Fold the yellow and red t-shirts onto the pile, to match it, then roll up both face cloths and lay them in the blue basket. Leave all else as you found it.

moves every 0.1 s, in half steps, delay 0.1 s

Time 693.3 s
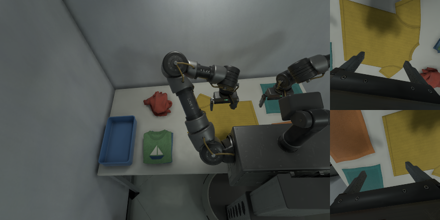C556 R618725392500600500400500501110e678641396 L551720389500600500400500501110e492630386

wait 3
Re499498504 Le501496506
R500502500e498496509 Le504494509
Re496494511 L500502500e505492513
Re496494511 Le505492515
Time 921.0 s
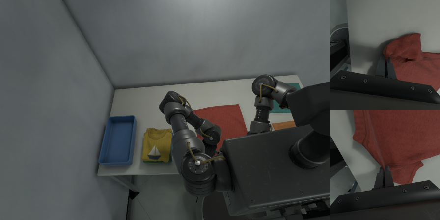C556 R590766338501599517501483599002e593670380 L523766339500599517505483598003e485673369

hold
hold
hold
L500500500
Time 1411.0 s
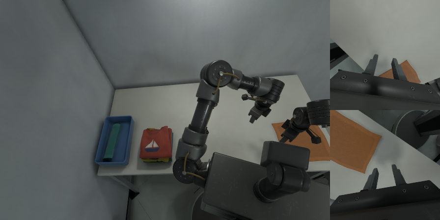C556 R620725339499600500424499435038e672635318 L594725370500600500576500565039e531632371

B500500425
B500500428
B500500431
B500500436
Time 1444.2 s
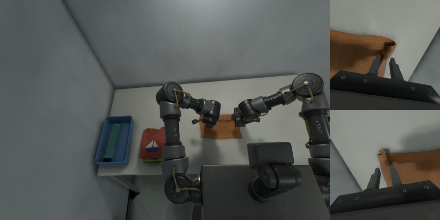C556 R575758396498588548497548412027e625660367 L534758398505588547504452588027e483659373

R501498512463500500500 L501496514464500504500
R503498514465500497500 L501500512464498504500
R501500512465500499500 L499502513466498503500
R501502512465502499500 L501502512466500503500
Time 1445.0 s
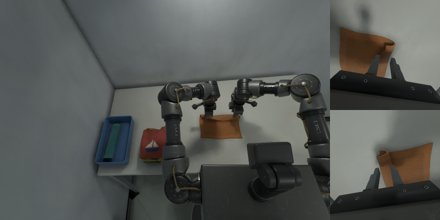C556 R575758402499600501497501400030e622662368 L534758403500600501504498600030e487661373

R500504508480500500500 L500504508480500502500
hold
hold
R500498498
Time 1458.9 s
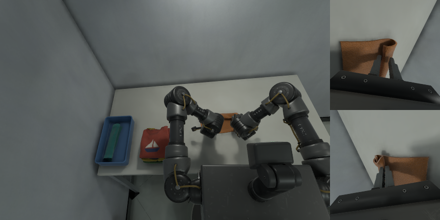C556 R575765400496563578497578437003e609673370 L534763398509570570502429571022e492671375

L500482490476498503500e462462494
L500476498472498502500e457458491
L500476498472498502500
L500480502468498503500
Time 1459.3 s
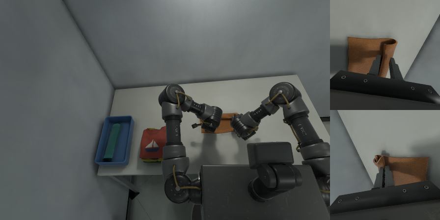C556 R575765400496563578497578437003e609673370 L534759397507581558502442581025e485665374

L501486506464500505503
L502488512462500506500
L503490516462500504500
L502494518464498504500
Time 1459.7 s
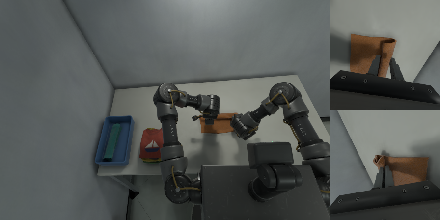C556 R575765400496563578497578437003e609673370 L534756398504593537503463593028e480661373

L502496518464498504500
L501500516464500504500
L503502516466500503500
L501506514468500503500
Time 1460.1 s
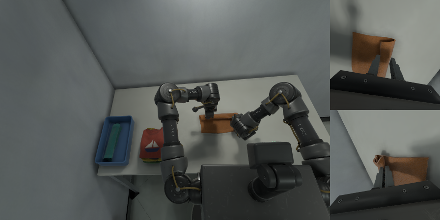C556 R575765400496563578497578437003e609673370 L535756402502599513504487599028e481662373

L501506514470500504500
L501508514470500504500
L505510513470500504500
L504508507480500502500
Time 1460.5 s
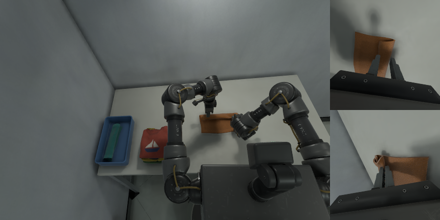C556 R575765400496563578497578437003e609673370 L535757405500600491504509600028e489665374

hold
L498500500
hold
hold
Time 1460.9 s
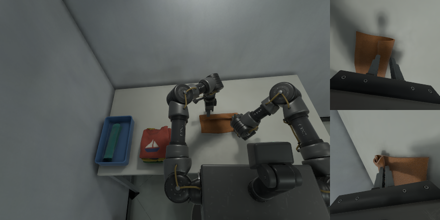C556 R575765400496563578497578437003e609673370 L535758405499599485504515599028e495667374

hold
L503512504496500499504
L503524505494500499507
L503532505492498500500
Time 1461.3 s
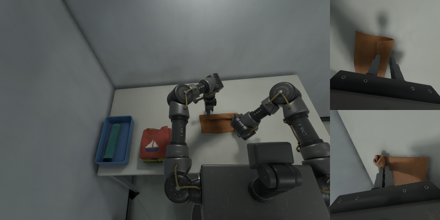C556 R575765399496563578497578437003e609673370 L536759406499599483504517599028e495668375

L503530505494500499500
L502528502496500499500
L500526498498500500497
L500520498
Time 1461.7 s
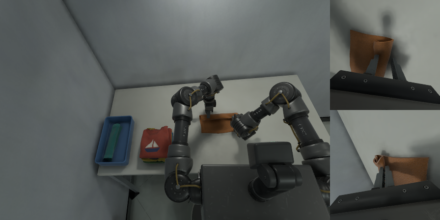C556 R575765400496563578497578437003e609673370 L536765407500598479503521598035e499673375

L500516498
L501510496500500500495
L499508494500500500490
L499506494
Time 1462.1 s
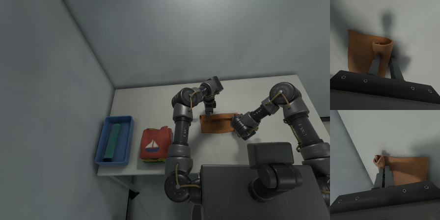C556 R575765399496563578497578437003e609673370 L536767406500598479503521598023e500675375

L499506494498500500496
L499506494
L499506494496500501495
L499504494496500501500
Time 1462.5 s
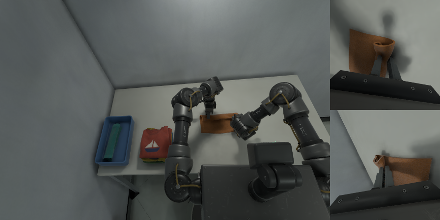C556 R575765399496563578497578437003e609673370 L536767405500598478503522597015e500675375

L497506495494500501495
L497504495494500501500
L497504495494500501500
hold
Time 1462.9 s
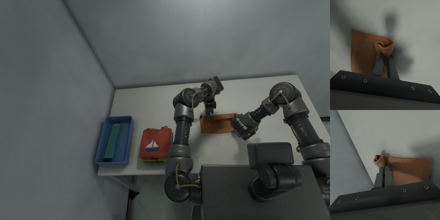C556 R575765399496563578497578437003e609673370 L536767404500597474503526597012e501676375

L497506496498500500500
hold
L498506498498500500496
hold
hold
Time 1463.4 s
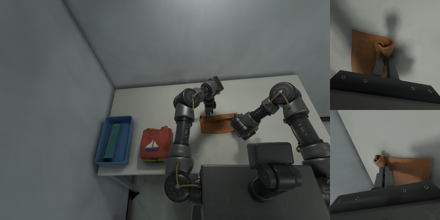C556 R575765399496563578497578437003e609673370 L536767404500596473503527596010e502677375

hold
L498506498500502500495
hold
hold
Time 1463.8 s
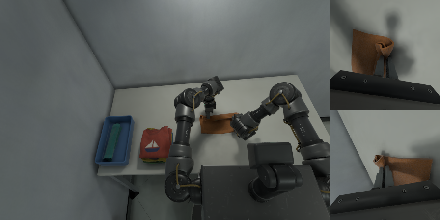C556 R575765399496563578497578437003e609673370 L536767404500596472503528596008e503677375

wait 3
R499498504500498498510 L498500498502500502500
R500494508500498498511 L498496498506500501500
R502492508498500500500 L498494498506500501500e482480500
R501494504498500500508 L498494498506500501500e485480499
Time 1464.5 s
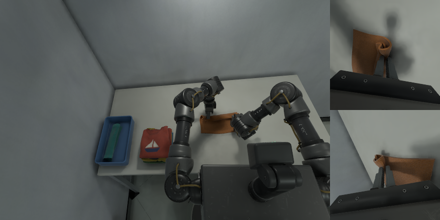C556 R575765400496563578498578437007e610673370 L536767404499596473503527596008e501676375

R500494502 L498494498506500501500e488490501
R500494500498500498500 Le488492501
R500496492492500500500 L498498500
R498498482486500501500
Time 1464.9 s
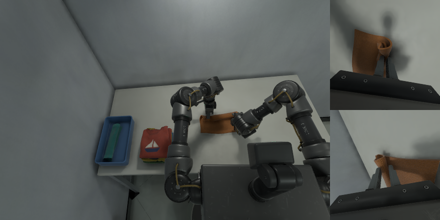C556 R576763401496564577498577436022e612671370 L536766403499597477503523597008e499673375

R499496478484500501500
R499496476482500500503e516476497
R501490484477502499500
R500480492475502499504
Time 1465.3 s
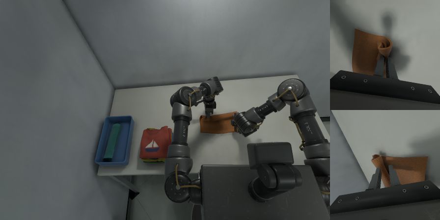C556 R575763397496572570498570428022e615668369 L536766403499597477503523597008e498672375

R501474496473502499500
R502472500471502500500 L502500500
R500476502467502499500
R501484506465500499500
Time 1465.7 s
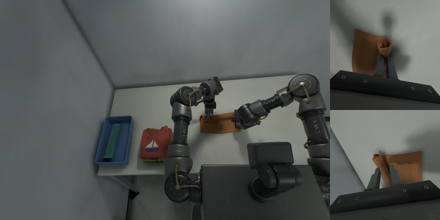C556 R576758396497583556497556417026e623661368 L536766403499597477503523597008e499672375

R501488512463500500500
R502490518463502500503
R500492520461502498500e496494499
R500496518463502498500
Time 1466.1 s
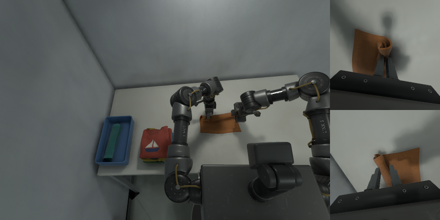C556 R576755398498594534497534406026e628658367 L536766403499597477503523597008e499672375

R499500516465500499500
R499504515467500501500
R501506516467500501500
R501508514467500499500
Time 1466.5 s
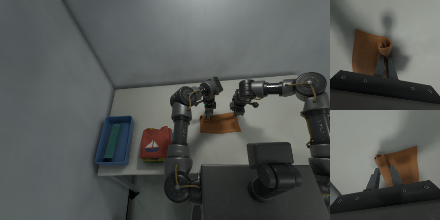C556 R576755401499600510497510401029e625660367 L536766403499597477503523597008e499672375

R501510514467500499500
R499512513471500500500
R500508508482500500500
R501502504
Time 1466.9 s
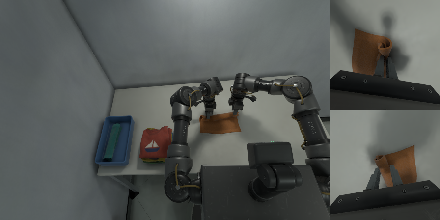C556 R576757404499599488497488401029e615665369 L536766403499597477503523597008e499672375

hold
L500500498502500502500
hold
L500500500
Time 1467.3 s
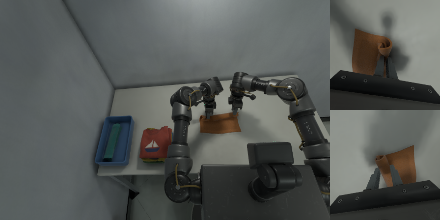C556 R576757405500599484497484401029e612666369 L536766403499597478503522597008e499672375

hold
hold
R499514506498500500503
R499528515494500501505
R499536515492502500500
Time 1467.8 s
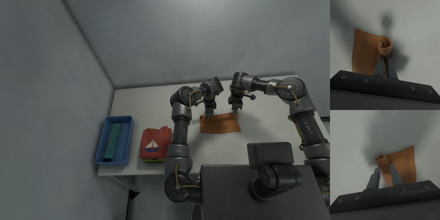C556 R576758405499599484497484401031e612666369 L536766403499598478503522598008e499672375

R498532511492502500500
R500530502
R500526500498500500497
R502522498
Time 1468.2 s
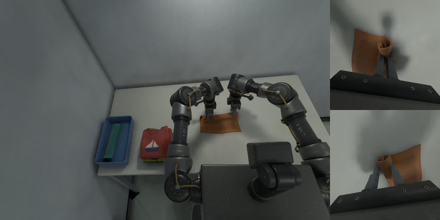C556 R576764407499598479496479402034e606673369 L536766403499598478503522598008e499672375

R500516498
R499510496500500500495
R499506496500500500491
R501506494
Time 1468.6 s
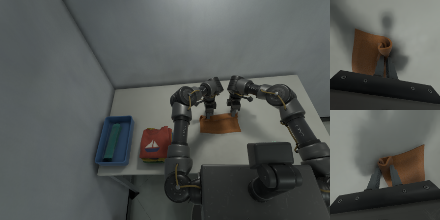C556 R576767407499598479496479402027e605676370 L536766403499598478503522598008e499672375

R501506494498500500496
R501504494
R499504494496500501495
R501504494496500499500
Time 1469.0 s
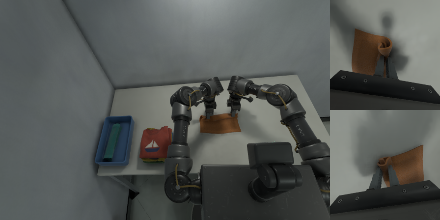C556 R576767406499598478496478403019e606676370 L536766403499598478503522598008e499672375

R501506494494500499494
R499504494494500499500
R499504494494500501500
hold
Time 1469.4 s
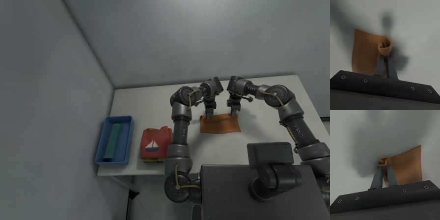C556 R576767405499597474496474403014e604677369 L536766403499598478503522598008e499672375

R502504498498500500496
R500504498498500498505
R500504498500500498490
hold
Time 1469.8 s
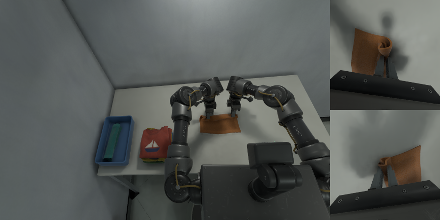C556 R576768405498596473496473404014e603677369 L536766403499598478503522598008e499672375

R502504498500500500497
hold
R502506498500500500495
R502506500500500498494
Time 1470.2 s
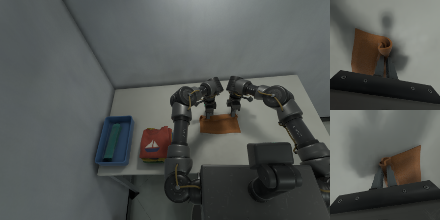C556 R575767405498596473496473404011e603677369 L536766403499598478503522598008e499672375

R502506498500500498494
R502506500500500498495
R502506500500498500495
R502506500500498500495
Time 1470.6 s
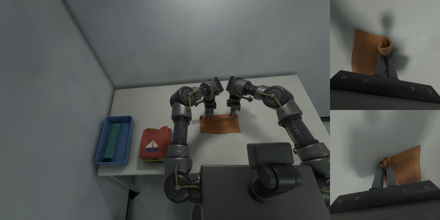C556 R575767405498596472496472404010e603677369 L536766403499598478503522598008e499672375

hold
hold
hold
R502498498502500498500 L501496506498502498500
R504488497504500497500 L502492510
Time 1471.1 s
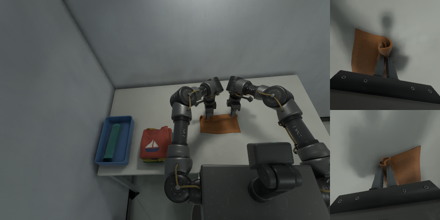C556 R575767405498596472497472404010e603677369 L536766403499598478503522598008e499672375

R504482499505500497500 L502488512496502499500
R506480501507502496500 L502486510
R502480502510502498500 L500484508504500499500
R501478504514500499500 L499482506512500499500
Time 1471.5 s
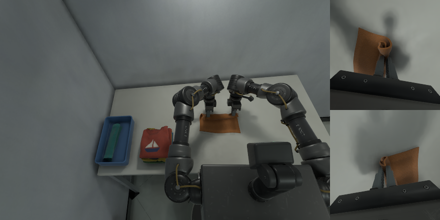C556 R576764405500597476496476403008e605674369 L536763406499597476504524597008e501672375

R499480506516500499500 L499482506516500501500
R500482508518500498500 L499482506518502500500
R502488508522500499500 L500486508524500499500
R502492508527500501500 L500492508528500496500
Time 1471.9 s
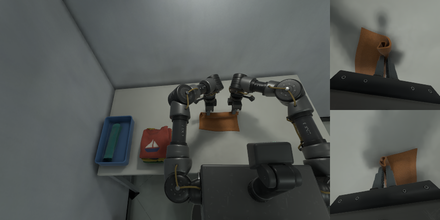C556 R576760406501599488496488401008e612669369 L536760407499599487504513599007e496668375

R499494506531500500500e544474495 L501496506530500496500
R499494506531500500500 L501496506530500496500
R501496506531500502500 L499496506530500498500
R501498506531500502500 L499496506532500497500
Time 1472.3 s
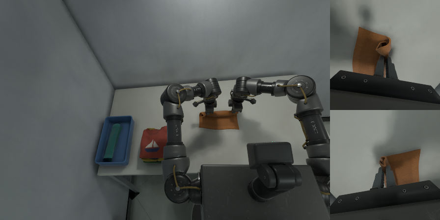C556 R576759407501600508496508400008e620664369 L536759408502600508504492600007e487665374

R501500506533500501500 L501500504532500497500
R498500502533500501500 L500500502534502495500
R500502498533500501500 L498502500534502495500
R500502498533498501500 L500504498534502495500
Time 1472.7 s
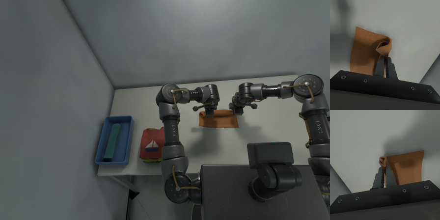C556 R576759408499595530496530405008e626663368 L536759409504595529504470595007e482664374

R501506496535498501500 L501506496534500497500
R501506496535498501500 L501504496534500497500
R501504494535500501500 L499504496534502497500
R499502496533500501500e478504503 L499504496534502497500
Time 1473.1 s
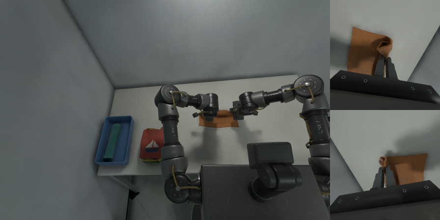C556 R576760408498586551496551414007e627664368 L536759408507586550504449586007e480665374

R499504494533498501500 L499504494534502497500
R499504494535498499500 L501504494534500497500
R500506492535500499500 L498504492534500497500
R498504492533500499500 L500504492534502497500e556522505
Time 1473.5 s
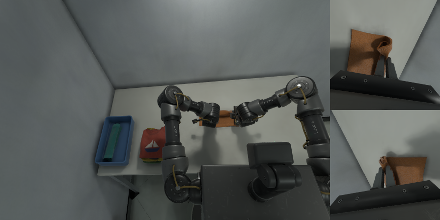C556 R576761406497572570497570428007e622666369 L536760407509572568503431572006e484669375

R499502496520498500500 L501502494522502497500e544516503
R500500498 L502500498
R502500502502500500500
R500500500
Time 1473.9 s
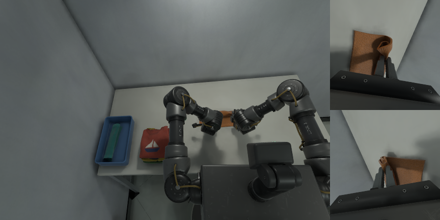C556 R576761406497563578497578437007e615670370 L536761406511563577503423563006e491672375

hold
hold
R500502498 L500502498502500502500
R500504498 L502506498
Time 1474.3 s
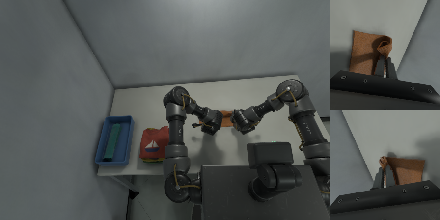C556 R576761406497563578497578437007e615670370 L536761406510563577503423563006e491672375

R499506496500500502500 L501508496
R499506496 L499508496502498500500
R499506494 L498508492
R500506492 L500506490
